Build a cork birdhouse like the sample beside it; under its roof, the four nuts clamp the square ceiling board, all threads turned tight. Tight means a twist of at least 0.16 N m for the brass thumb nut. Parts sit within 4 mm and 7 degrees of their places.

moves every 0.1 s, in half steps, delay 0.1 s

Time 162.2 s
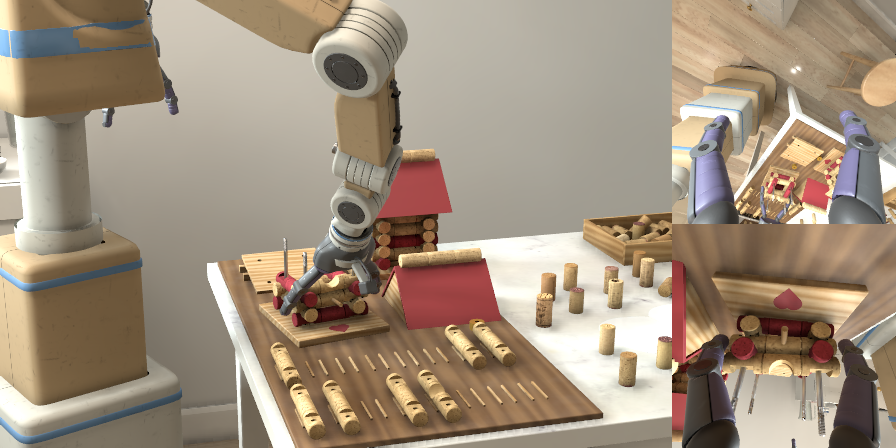C516 R496641653482582555409507459126t500426646i500574647e506537582 L410589753500600500569500573126t500575646i500426647e372492778

hold
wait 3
Rt500499500
hold
hold
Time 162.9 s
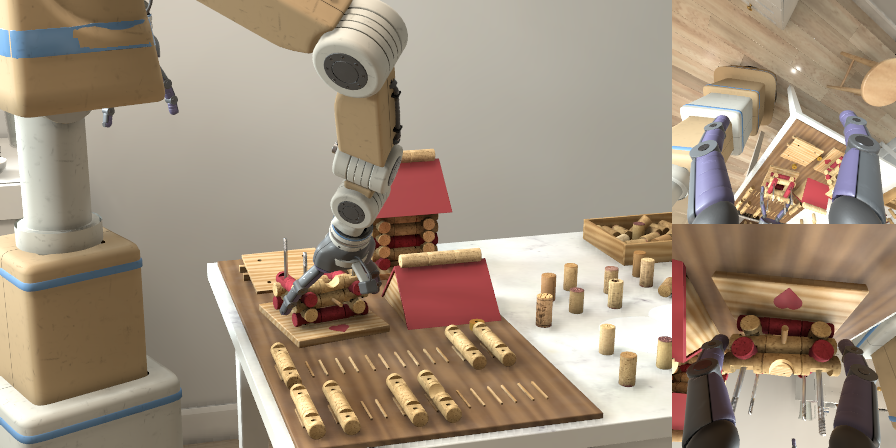C516 R496641653482582555409507459126t500426646i500574647e506537582 L410589753500600500569500573126t500575646i500426647e372492778

Rt500505500i500495500
hold
Rt500499500
Rt500497500i500496500
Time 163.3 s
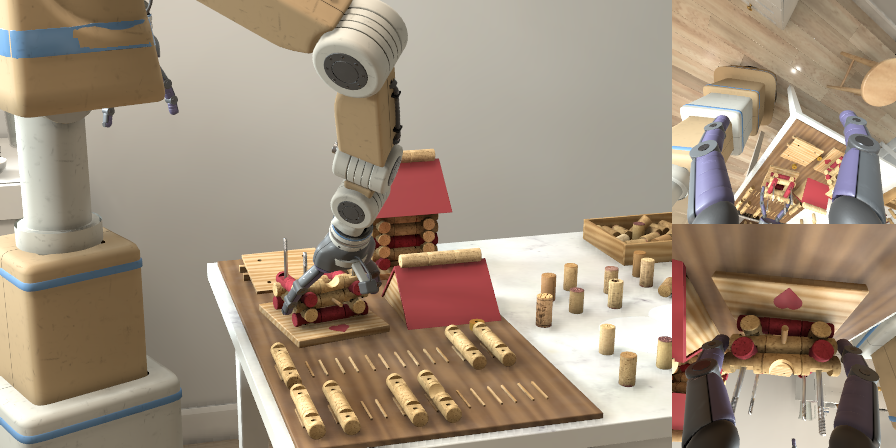C516 R496641653482582555409507459123t500429646i500569647e506537582 L410589753500600500569500573126t500575646i500426647e372492778

Ri500496500
Ri500496500
Rt500502501i500499500
Rt500510503i500489503
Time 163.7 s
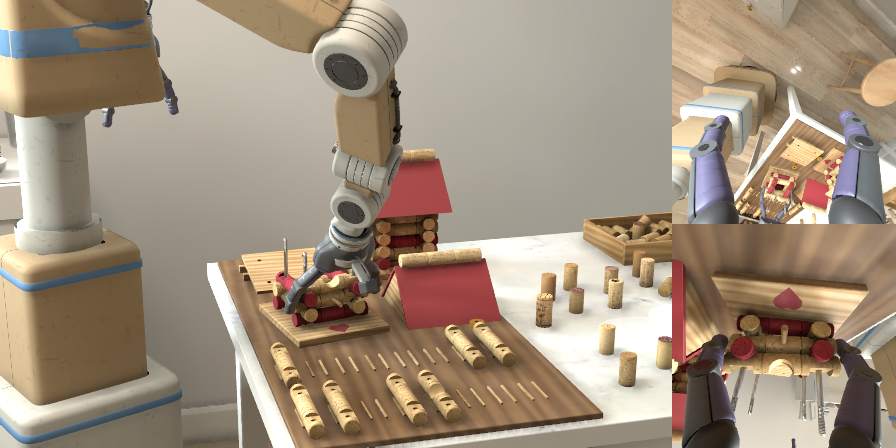C516 R496641653482582555409507459124t500425646i500566647e506537582 L410589753500600500569500573126t500575646i500426647e372492778

Rt500520505i500473504
Rt500530505i500455501
Rt500529504i500452499
Rt500529503i500451498
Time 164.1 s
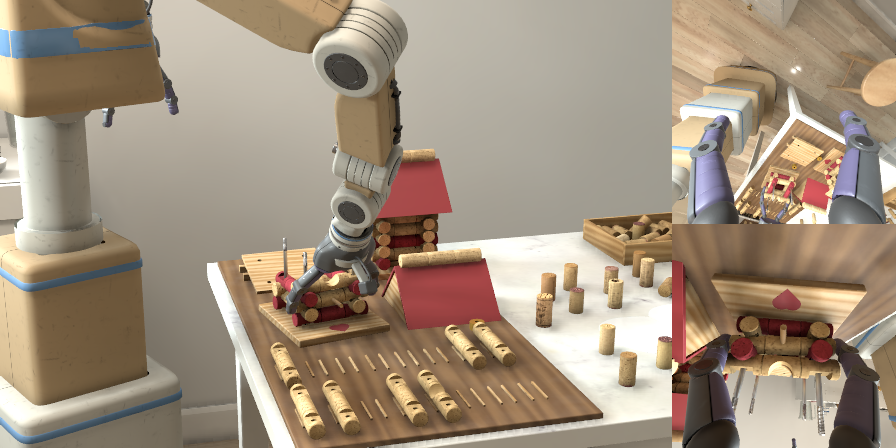C516 R496641653481582555409507459114t500433648i500564648e506537582 L410589753500600500569500573126t500575646i500426647e372492778

hold
Rt500527503
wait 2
R498496499500500500500
R497494500499500502500
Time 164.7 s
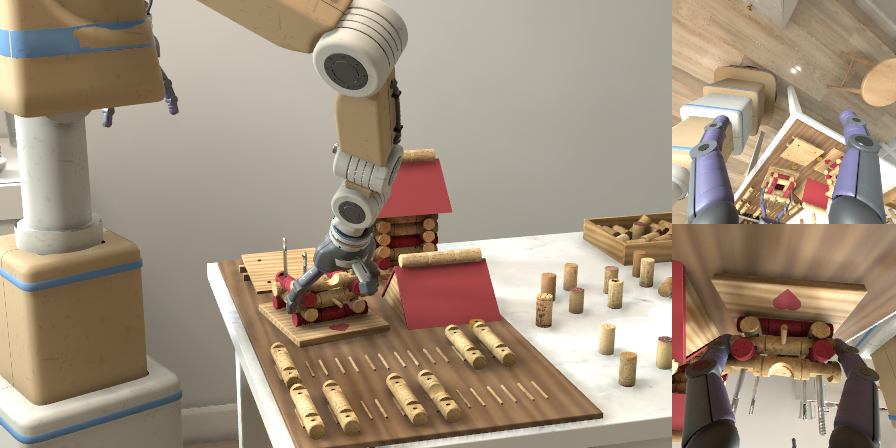C516 R496641653481582554409506459114t500433647i500564648e506536583 L410589753500600500569500573126t500575646i500426647e372492778

R497494500499500502500
R497492500499500504500
R497494498
R497498498499500502500
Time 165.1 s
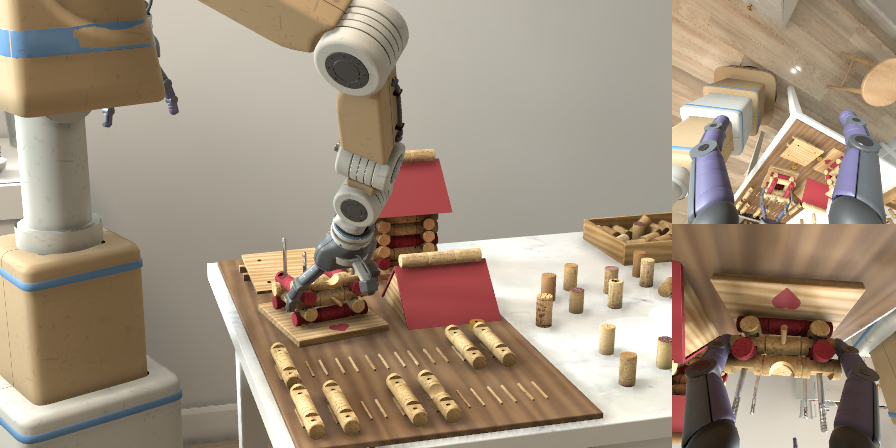C516 R496640653479582554409503459114t500433647i500564648e506536583 L410589753500600500569500573126t500575646i500426647e372492778

R498500499499500502500
R498500499499500502500
R500500500499500502500
R500502500
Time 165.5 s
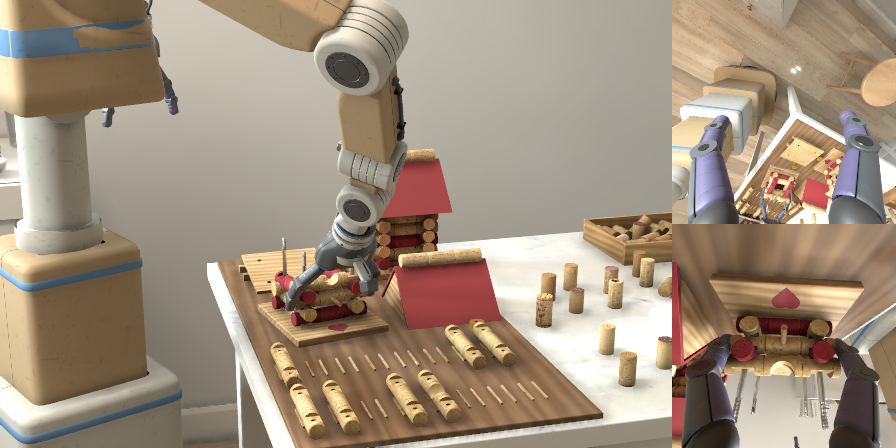C516 R496641653478582553409502459114t500433647i500564648e506536584 L410589753500600500569500573126t500575646i500426647e372492778

hold
hold
R499498502
R499496502
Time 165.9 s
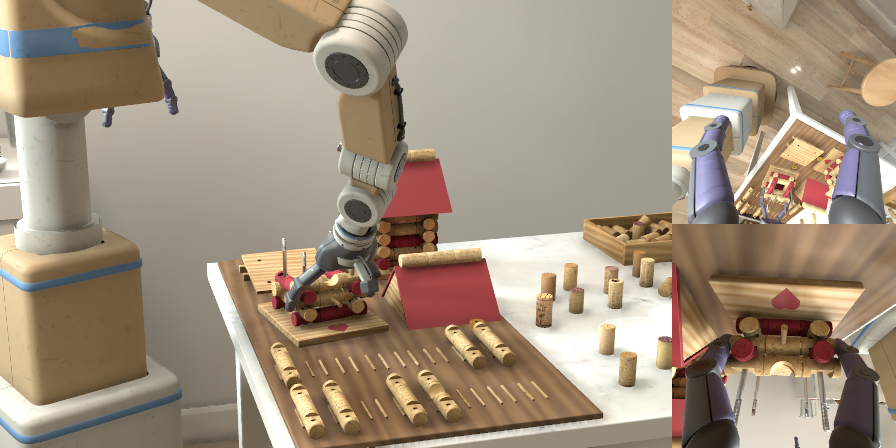C516 R496641653478582553409502459114t500433647i500564648e506536584 L410589753500600500569500573126t500575646i500426647e372492778

hold
R499498502
hold
R500498500
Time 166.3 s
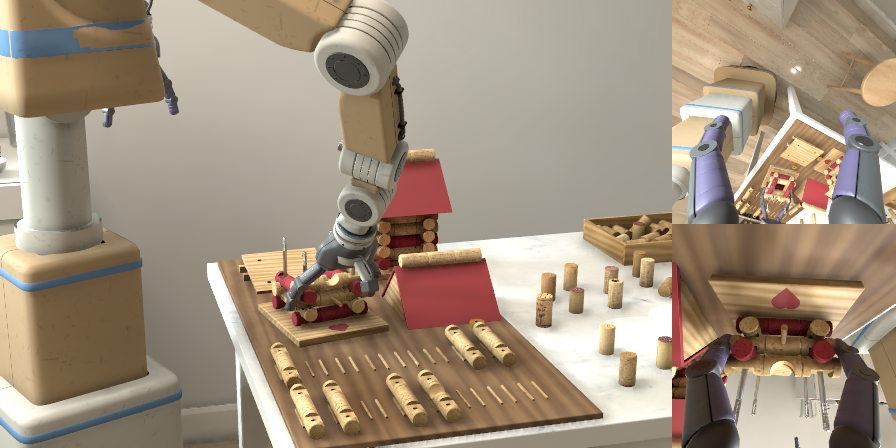C516 R496641653478582553409502459114t500433647i500564648e506536584 L410589753500600500569500573126t500575646i500426647e372492778

R501498498
R501498496
R499498494
R498498493i500450497
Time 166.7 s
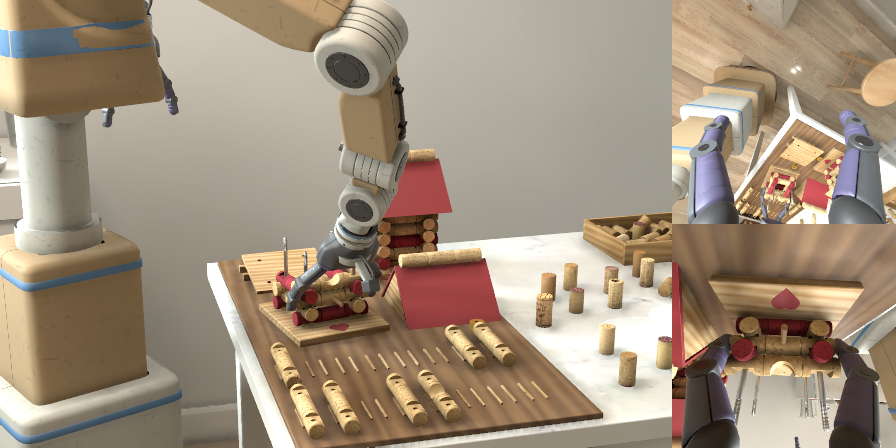C516 R497641653478582553409502459114t500433647i500564648e506536584 L410589753500600500569500573126t500575646i500426647e372492778

R496498495
R495498496
R494498501
hold
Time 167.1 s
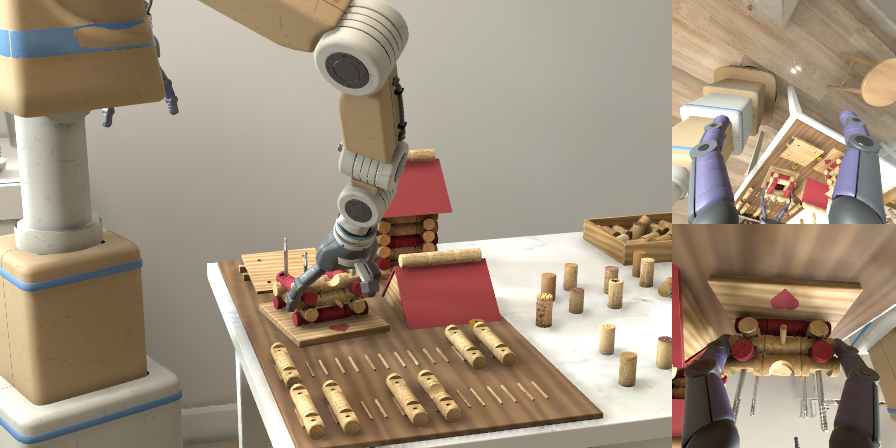C516 R496641653478582553409502459114t500433647i500563648e506536584 L410589753500600500569500573126t500575646i500426647e372492778

R498498503
hold
R500498500
R500500500499500502500
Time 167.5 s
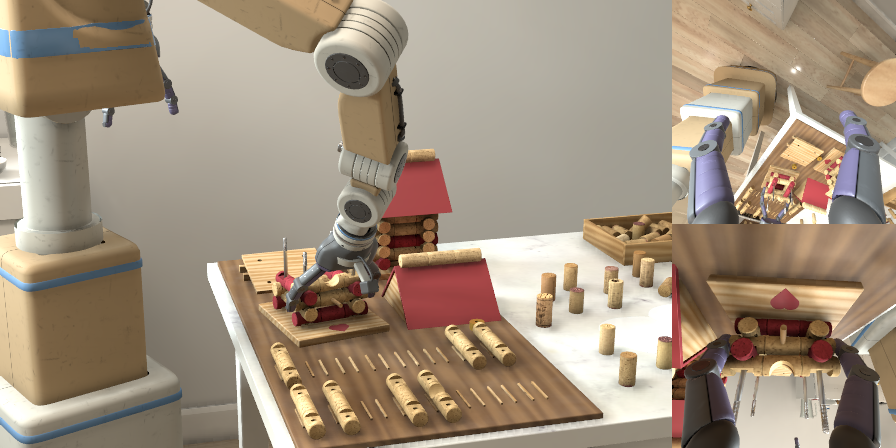C516 R496641653478582553409501459114t500433647i500563648e506537584 L410589753500600500569500573126t500575646i500426647e372492778

hold
R498498499
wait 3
R498498499
R498500499
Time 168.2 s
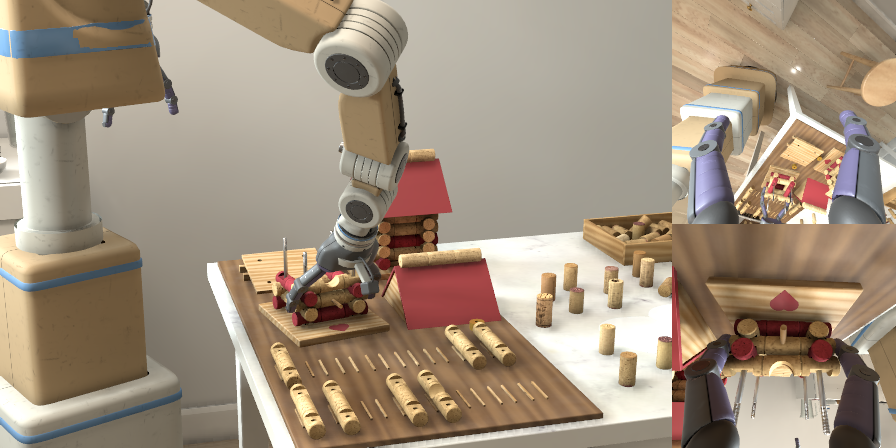C516 R496641653477582552409500459114t500433647i500563648e506537584 L410589753500600500569500573126t500575646i500426647e372492778

hold
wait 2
Rt500514503i500475502
Rt500501500i500500501
Rt500498500i500502500
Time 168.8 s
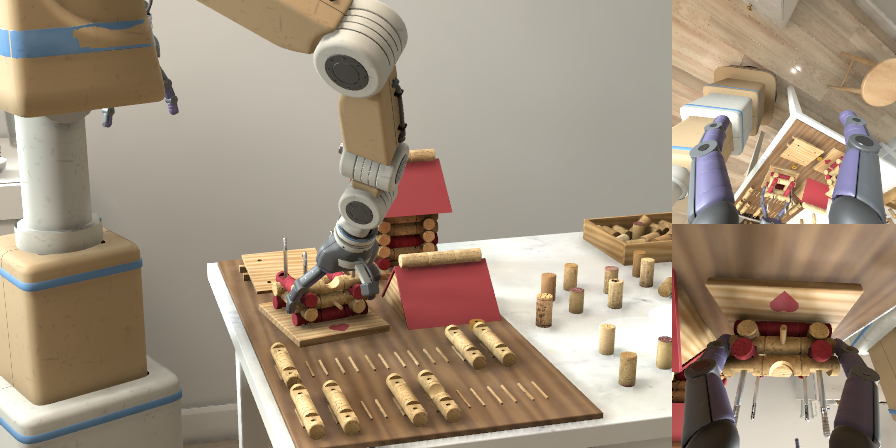C516 R496642653477582552409500459116t500432647i500564648e506537585 L410589753500600500569500573126t500575646i500426647e372492778

Rt500496500i500504500
Rt500494500i500505500
Rt500495499i500507499
Rt500498499
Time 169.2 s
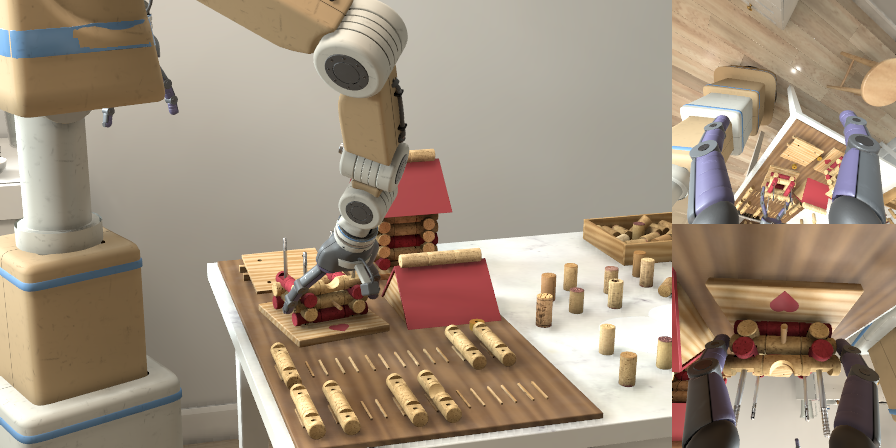C516 R496642653477582552409500459126t500426647i500571647e506537585 L410589753500600500569500573126t500575646i500426647e372492778

hold
Rt500501500
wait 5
R498472499t500503501i500496501
R498446499499500502500t500509503i500486504e517462488
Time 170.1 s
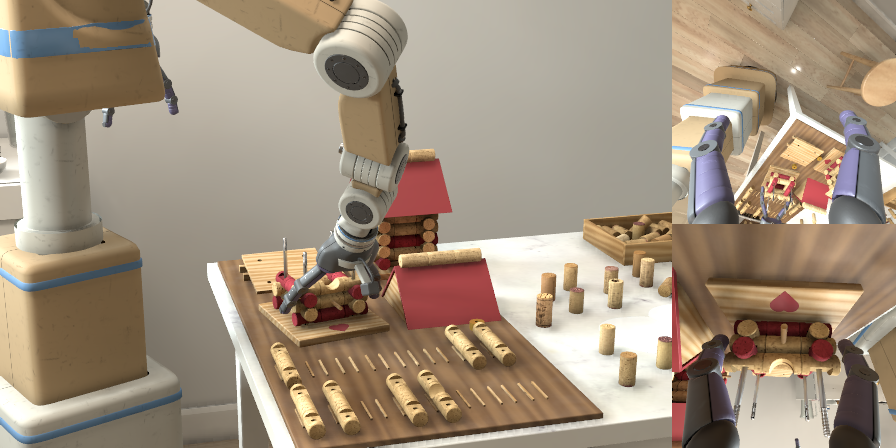C516 R496641653477582552409500459126t500426646i500573647e506536584 L410589753500600500569500573126t500575646i500426647e372492778

R498434496498508506500t500504501i500494502e517456478
R494438491497518510500t500510502i500485503e508464466
R494452485496526515500t500499499i500501499e501474466
R491466478494530518500t500504501i500495501
